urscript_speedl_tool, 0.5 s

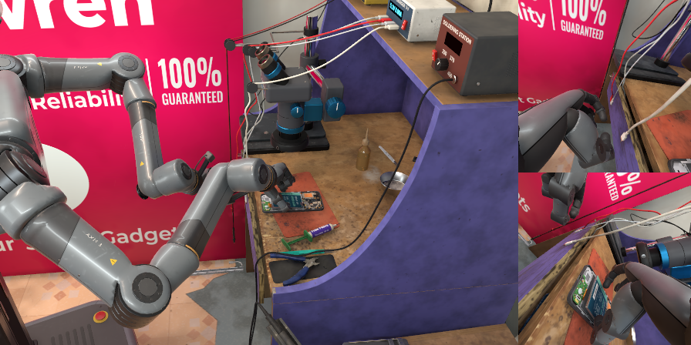R 75 763 957, 56 82 8, 1 -10 99, 33, tips 17 13 112, 27 79 113, 6 45 63, -14 43 56. L -80 807 1030, 73 68 8, 29 -21 -93, 10, tips 17 -28 107, 26 -65 109, 6 -44 75, -13 -40 67. Base. Camera 887, 0 58 81, 100 0 0

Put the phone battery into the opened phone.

speedl(in_tool([0.004, 0.000, 0.005, -0.01, -0.10, -0.01]), a=5) # right
rq_move(169) # right
set_thumb([-0.003, -0.016, 0.004]) # right
set_index([0.001, 0.012, 0.004]) # right
set_middle([0.000, 0.000, 0.000]) # right
set_ring([0.000, 0.000, 0.000]) # right
speedl(in_tool([0.000, 0.000, 0.000, 0.00, 0.00, 0.00]), a=5) # left
rq_move(229) # left
set_thumb([0.000, 0.000, 0.000]) # left
set_index([0.000, 0.000, 0.000]) # left
set_middle([0.000, 0.000, 0.000]) # left
set_ring([0.000, 0.000, 0.000]) # left
set_base([0.000, 0.000, 0.000])
